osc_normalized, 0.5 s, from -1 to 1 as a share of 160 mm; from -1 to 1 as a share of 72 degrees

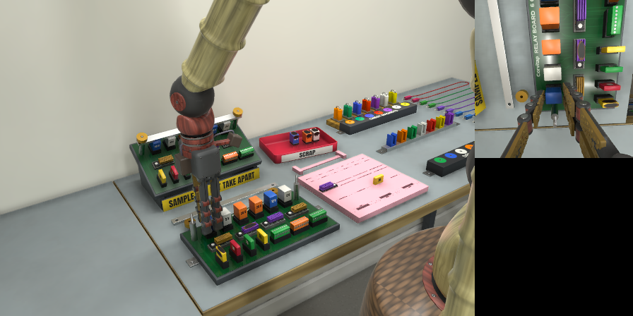R 527 194 60, 0 0 -100, -100 4 0, 34. Base. Camera -160 514 589, 77 -45 -46, -53 -84 -6

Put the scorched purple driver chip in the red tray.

[-0.018, -0.028, 0.198, 0.000, 0.000, 0.000, 0.48, 0.000, 0.000, 0.000]
